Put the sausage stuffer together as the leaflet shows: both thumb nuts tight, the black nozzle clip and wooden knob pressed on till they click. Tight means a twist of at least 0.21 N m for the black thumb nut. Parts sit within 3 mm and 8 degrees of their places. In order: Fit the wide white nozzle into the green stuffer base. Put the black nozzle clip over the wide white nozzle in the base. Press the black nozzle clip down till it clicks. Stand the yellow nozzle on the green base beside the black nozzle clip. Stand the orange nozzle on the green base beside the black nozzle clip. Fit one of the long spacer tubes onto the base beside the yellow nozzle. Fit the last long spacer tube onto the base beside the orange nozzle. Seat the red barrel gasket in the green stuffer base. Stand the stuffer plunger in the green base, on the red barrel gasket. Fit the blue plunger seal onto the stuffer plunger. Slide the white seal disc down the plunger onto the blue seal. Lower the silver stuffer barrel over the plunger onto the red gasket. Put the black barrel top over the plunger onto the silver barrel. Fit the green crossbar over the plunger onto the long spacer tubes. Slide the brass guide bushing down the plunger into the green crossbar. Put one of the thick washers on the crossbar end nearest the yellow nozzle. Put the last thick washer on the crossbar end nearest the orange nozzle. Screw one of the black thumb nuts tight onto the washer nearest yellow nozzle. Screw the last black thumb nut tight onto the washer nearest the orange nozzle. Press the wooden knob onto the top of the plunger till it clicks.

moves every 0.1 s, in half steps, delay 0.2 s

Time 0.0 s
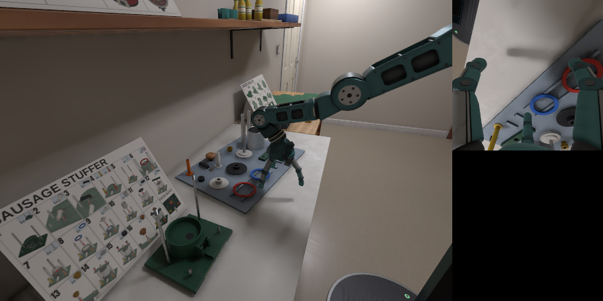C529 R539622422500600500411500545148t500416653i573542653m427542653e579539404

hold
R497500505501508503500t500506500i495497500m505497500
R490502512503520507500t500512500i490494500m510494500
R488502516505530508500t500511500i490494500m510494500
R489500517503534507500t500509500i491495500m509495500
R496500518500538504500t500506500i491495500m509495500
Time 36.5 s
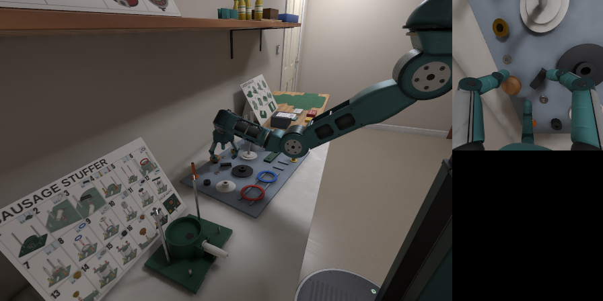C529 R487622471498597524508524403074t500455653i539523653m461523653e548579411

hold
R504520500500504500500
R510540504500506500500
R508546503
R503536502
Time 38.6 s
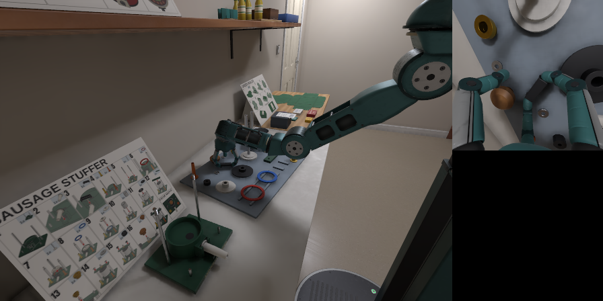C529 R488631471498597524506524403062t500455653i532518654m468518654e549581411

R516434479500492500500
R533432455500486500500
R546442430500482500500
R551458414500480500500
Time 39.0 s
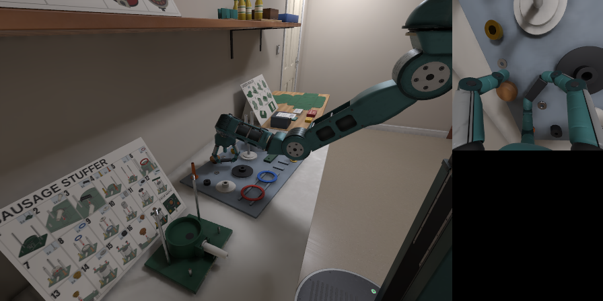C529 R490622469498597524509524403062t500455653i532518654m468518654e553585409

R553472404499478497500
R548478400499478497500
R543482397498478499500
R537482396498478499500
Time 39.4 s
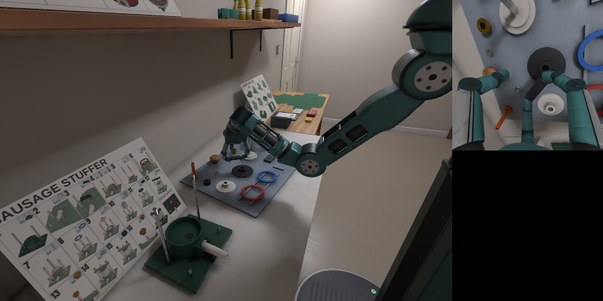C529 R501613451494597524523525406062t500455653i532518654m468518654e563596399

R529480393498476499500
R523478392498476499500
R514476391498476499500
R506476388499476497500
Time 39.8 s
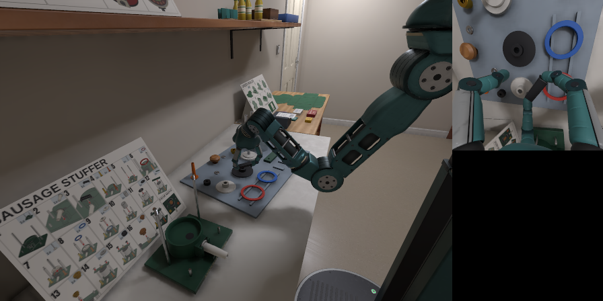C529 R508609429490597523538525411062t500455653i532518654m468518654e570601389

R496476389499476497500
R486474390500476500500
R475472392499476502500
R467474394498474499500
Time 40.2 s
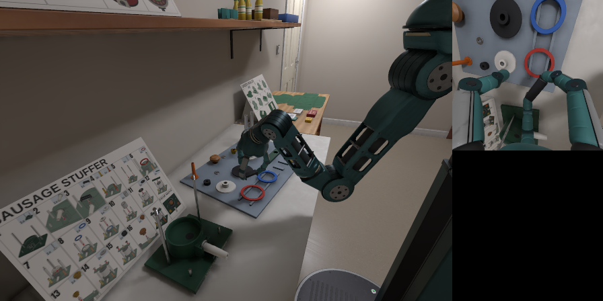C529 R509604407487597521553525419062t500455653i532518654m468518654e570601380

R455476399498474499500
R447480403498476499500
R440484408497476501500
R433490411497476501500
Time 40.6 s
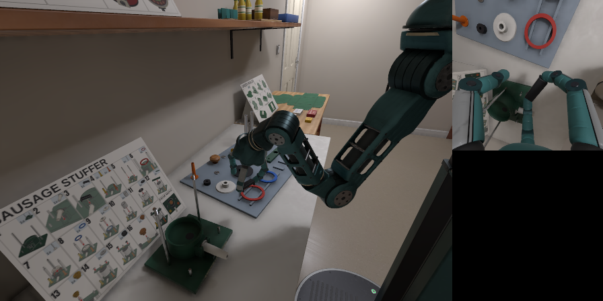C529 R501599385483597518567525430062t500455653i532518654m468518654e563597371

R424498417499478502500
R419508423499478502500
R417524433499478502500
R420540443499478502500
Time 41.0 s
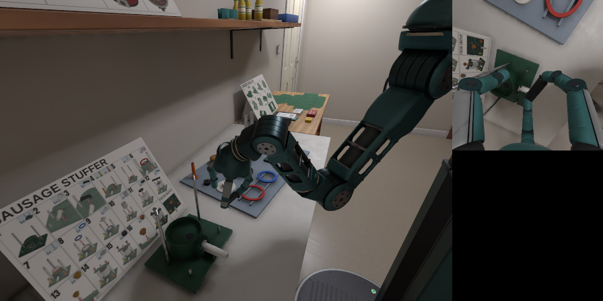C529 R487597367481597515577524441062t500455653i532518654m468518654e556590363

R437556461499482502500
R460566477499486502500
R481558493499492502500
R494542499499496502500
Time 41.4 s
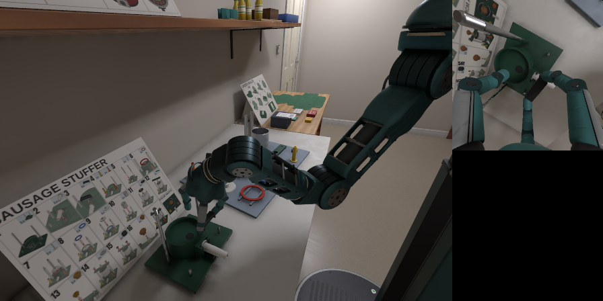C529 R472606356479597512585524453062t500455653i532518654m468518654e553587362

R499526502
R501516503
R499508502499500502500
hold
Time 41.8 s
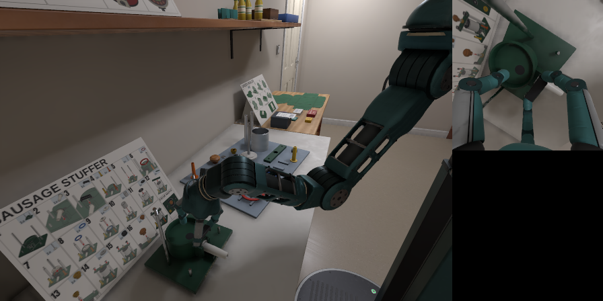C529 R470614355479597511586524455062t500455653i532518654m468518654e555589363

hold
hold
R501514503500498500500
R499528502500496500500
R499532502
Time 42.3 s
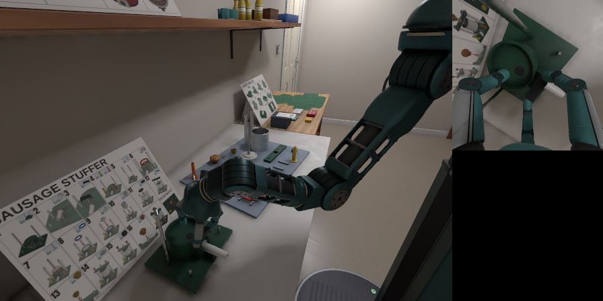C529 R470615355478597511586525455062t500455653i532518654m468518654e555590363

R499524502
R499516502
R502512501
hold
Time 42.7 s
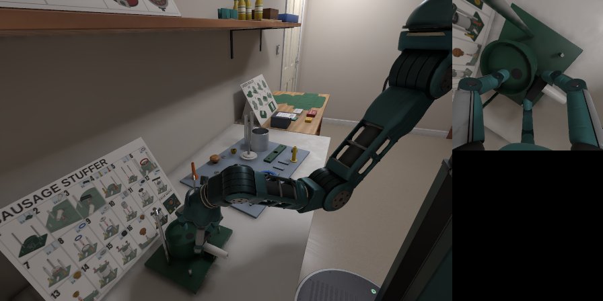C529 R470621356478597511587524457062t500455653i532518654m468518654e557591364

hold
hold
R500504500501500498500i495497499m505497499
Ri499500500m500500501
Rt500499500i501500500m499500500
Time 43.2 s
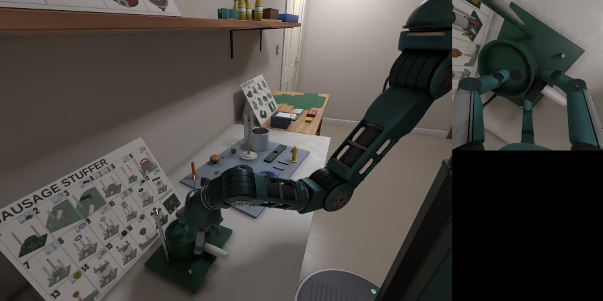C529 R470622356478597511587525457062t500455653i532518654m468519654e557591364

Rt500498500i502501500m499501500
Rt500497500i502501500m498501499
Rt500496500i503501500m498501500
Rt500496500i506504499m493504499
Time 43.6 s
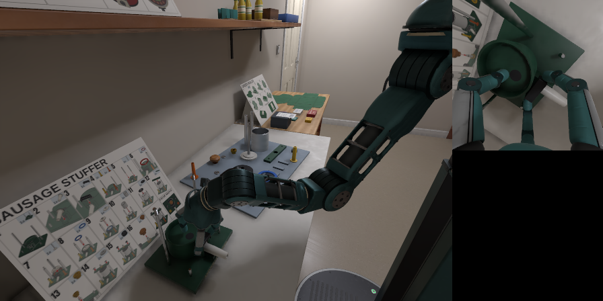C529 R470622356478597511587524457066t500453653i534519654m466520655e557591364

Rt500499500m494503499
Rt500502499i504502498m497502498
R500500500t500504500i501500499
Rt500504500
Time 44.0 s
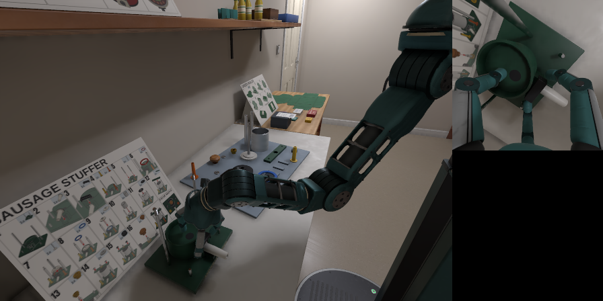C529 R470622356478597511587524457076t500451653i539523653m461523653e557591364

Rt500503500
hold
hold
R500492500
R500480500m501500500
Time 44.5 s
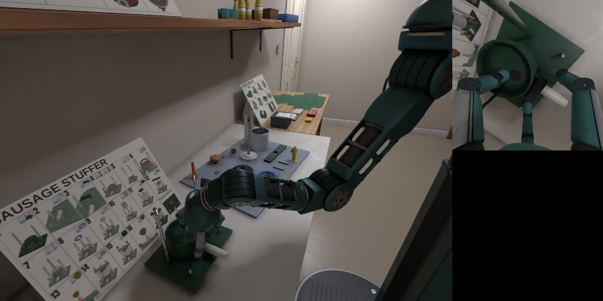C529 R470622356478597511587524457073t500455653i539522653m461522653e557591364

R504472498
R509474496
R510482495
hold
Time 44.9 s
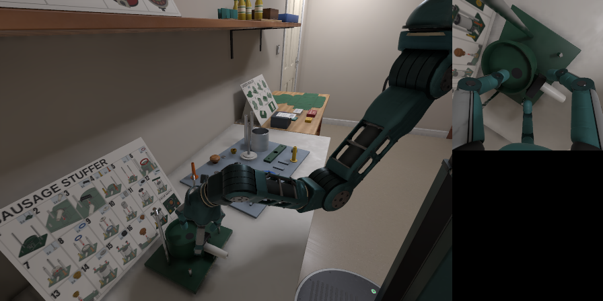C529 R471617355478597511587524457073t500455652i539522653m461522653e556591363

hold
hold
Ri492495501m507496501
Ri495497502m505497502
Ri495497502m505497502
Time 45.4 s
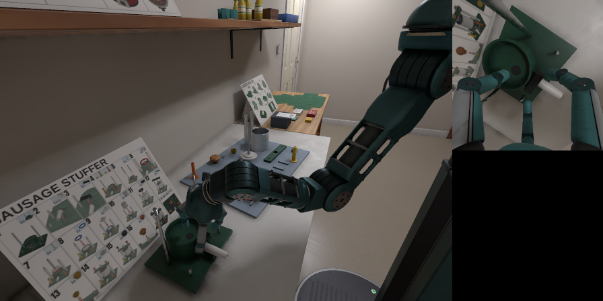C529 R472617355478597511587524457072t500455652i539522653m462522653e556591363

Ri493496501m506496501
Ri492495500m508496501
Ri491495500m508495500
Ri491495499m509495499
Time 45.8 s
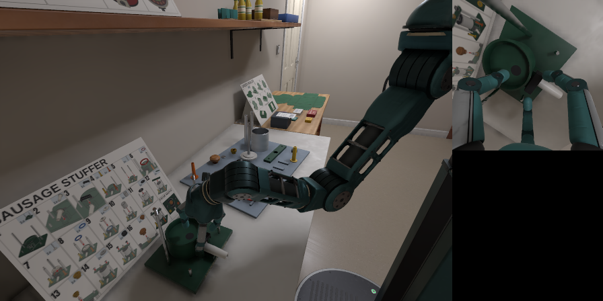C529 R472617355478597511587524457061t500455652i531518655m469518655e556591363

Ri491495499m509495499
Ri491495498m509495498
Ri492495498m509495498
hold
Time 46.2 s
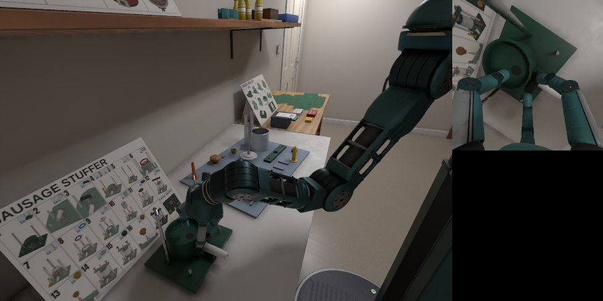C529 R472617355478597511587524457045t500455652i521512654m479512654e556591363

hold
hold
R500504500
R500510500
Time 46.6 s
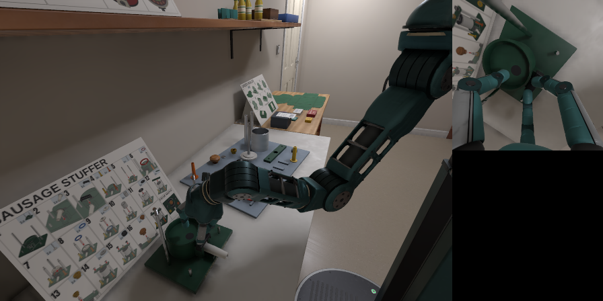C529 R472617355478597511587524457035t500456652i514508652m486508652e556591363

R500512500
R500512500
R500510500
R502514501
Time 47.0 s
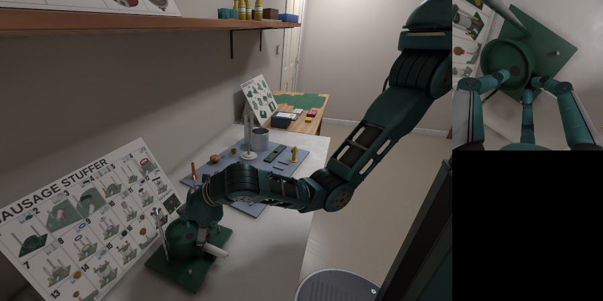C529 R472618355478597511587524457034t500456652i514508652m486508652e557591363

R502518501i500500501m499500501
R500522500i501501502m498501502
R500526500i503501503m496502503
R500530500i504502503
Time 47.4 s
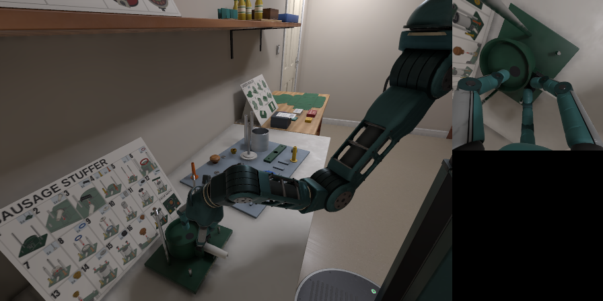C529 R472619355477597511587525457031t500456652i512507651m488507651e557591363

R500534500i506503504m494503504
R494504499500500500500
hold
Ri503502500m498501500
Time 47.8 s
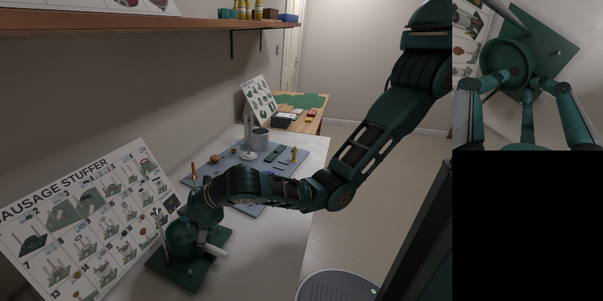C529 R472619355477597511586526457031t500456652i511507651m488507652e557591363

hold
Ri500500498m498501498
Rm499501498
Rt500501500i509505501m489506501
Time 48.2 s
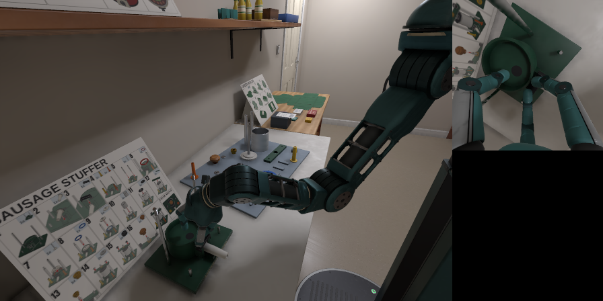C529 R471619355477597511586526457034t500456652i514508652m486508652e557591363

Rt500507500i511506501
Rt500512500
Rt500512500
Rt500502500i503502501m497502501
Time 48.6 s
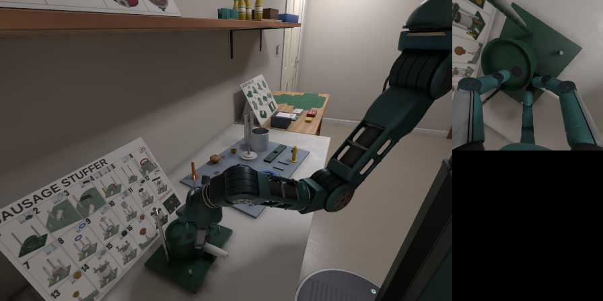C529 R471619355476597511586526457039t500459653i519511651m481511651e557591363

Rt500505498i494496498m505497498
R502504501t500510496i486492494m513493494
R502488501t500513495i485491493m515492492
R503462502500502500500t500508498i491495496m509495496
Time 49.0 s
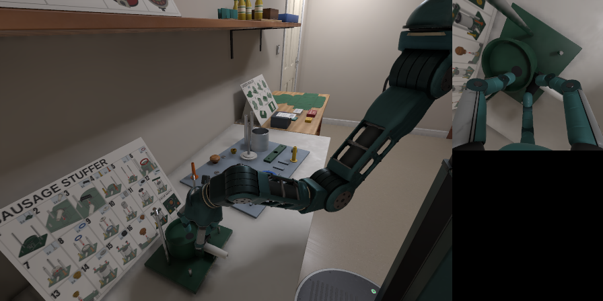C529 R471619355477597511586526457033t500468652i519511650m481511651e557591363

R528454520498508499500t500496504i514508506m486508506
R559460542497516498500
R580476560496520495500
R588486567496520495500
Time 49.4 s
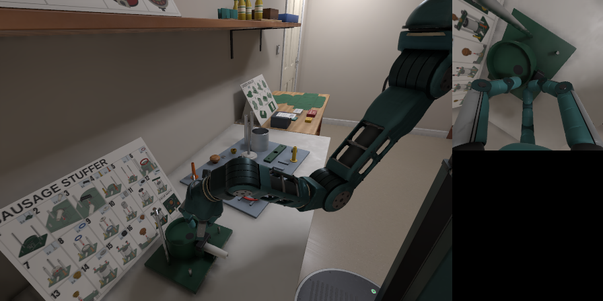C529 R475612357478597511585525453022t500475651i514508649m486508649e558592364

R588494570496520495500
R587496571498520496500
R586498573498520496500
R586500573496522495500
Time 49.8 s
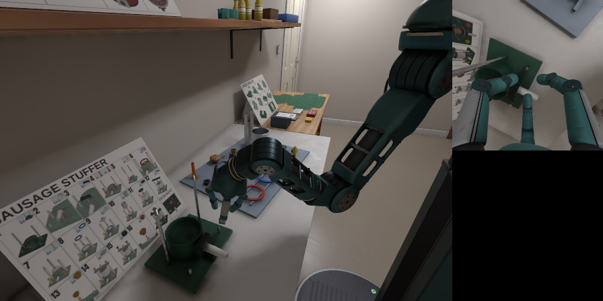C529 R492609371481598510578522441039t500472653i524514652m476514653e567599370

R584500574496522495500
R581498577496522495500
R582498580496522495500
R579498580496522495500
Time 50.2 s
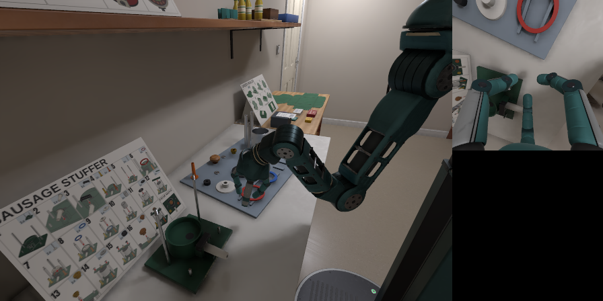C529 R510609386484598510568518429039t500472653i524514652m476514653e576604377

R578498582497522493500
R574496585499524494500
R568498587498522496500
R560500592499522494500
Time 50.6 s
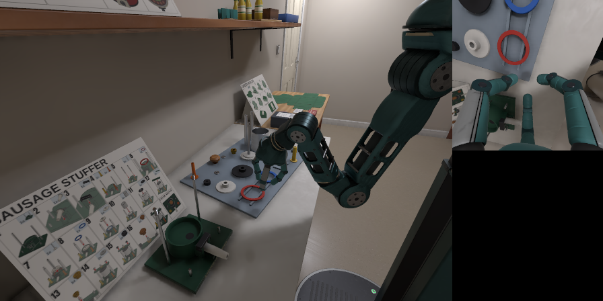C529 R526608402488599509557514419039t500472653i524514652m476514653e583607383

R557500597499522494500
R555500596499520494500
R555496596500520496500
R555490596501522498500
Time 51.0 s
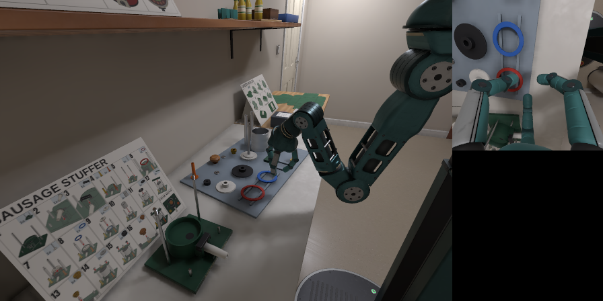C529 R539608422492599508544511411039t500472653i524514652m476514653e587607390

R554482595503522502500
R554474595505520503500
R552478594502520501500
R554488595498522499500
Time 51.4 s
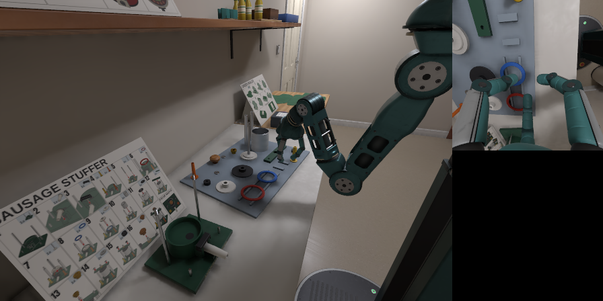C529 R550605441493599509530511405039t500472653i524514652m476514653e587606399

R555496596493522496500
R555502596490524494500
R549510587488524493500
R539520577490522494500
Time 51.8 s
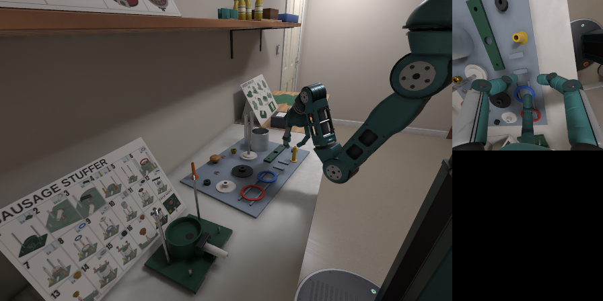C529 R562603461496600506515507401039t500472653i524514652m476514653e587602413

R525526551495514497500
R510528522498508499500
R500524504
R498516499
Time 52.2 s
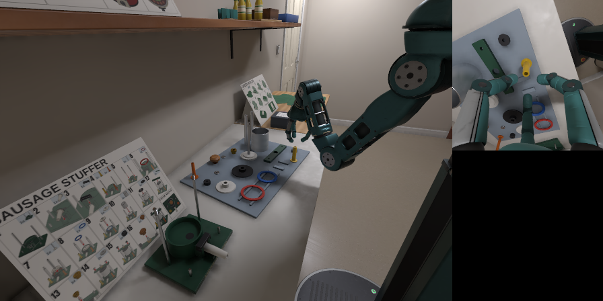C529 R569608475500600500503500400039t500472653i524514652m476514653e589600418

hold
R500504500
hold
hold
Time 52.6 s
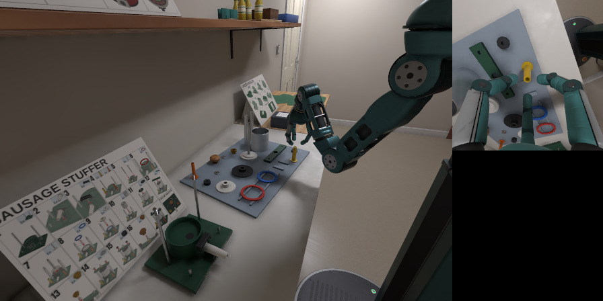C529 R569610475500600500502500400039t500472653i524514652m476514653e590601417

R498520499t500503499i499499500m502499500
R498538499t500506499i496498500m505497500
R498542499500502500500
R500532500t500504500i496498500
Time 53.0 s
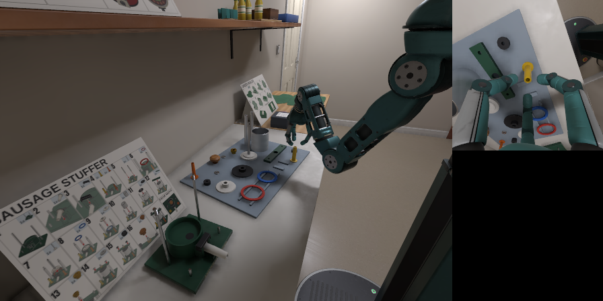C529 R569613475500600500502500400038t500473653i524514652m476514653e591602414

R500522500t500504499i495497498m505497498
R500514500t500501500i499499500m501500500
Rt500503499i495497498m506497498
R500502500t500499501i501500501m499501501
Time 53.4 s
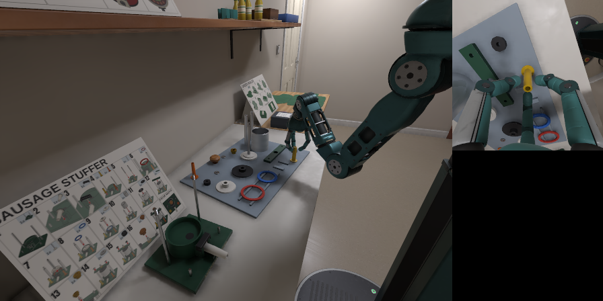C529 R569619475500600500501500400025t500479652i519511652m482510652e592603412

hold
hold
Rt500502500i499499500m502499500
Rt500505500i496498500m504498500
Rt500505500
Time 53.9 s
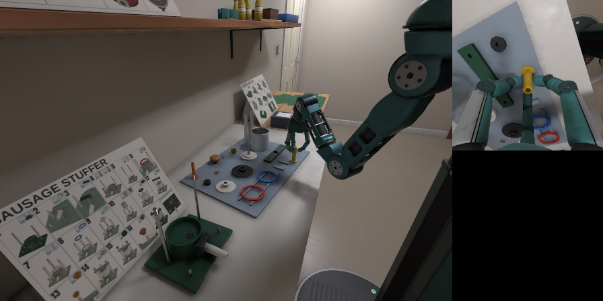C529 R569620475500600500501500400025t500479653i518511652m482510652e592604411

Rt500505500i496498500m504498500
Rt500505500i496498500m504497500
Rt500505500i496498500m504497500
Rt500501500i499500500m501499500
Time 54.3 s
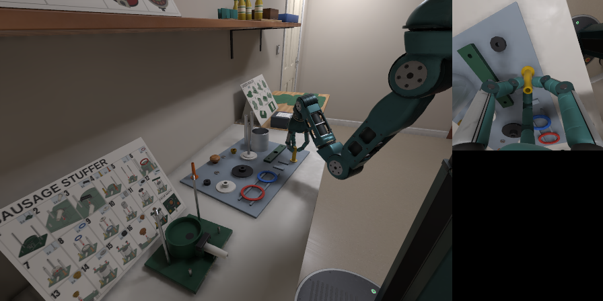C529 R569620475500600500501500400015t500485653i514508652m486508653e592604411

Rt500506496i492495495m508495495
Rt500512493i484491490m516491490
Rt500516491i480489487m520488486
Rm519489487
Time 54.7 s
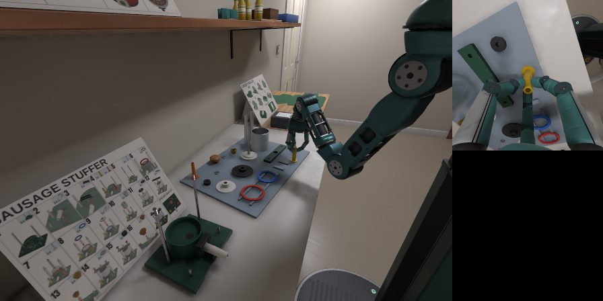C529 R569620475500600500501500400011t500486652i513507652m488507652e593604411

hold
hold
R500476500
R494454494500498500500
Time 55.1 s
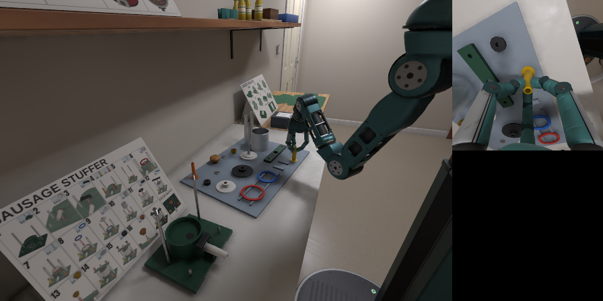C529 R569620475500600500501500400010t500487652i512507651m488507652e592604411

R475448468500494500500
R454458438500488500500
R437468420503486499500
R427478414503486499500
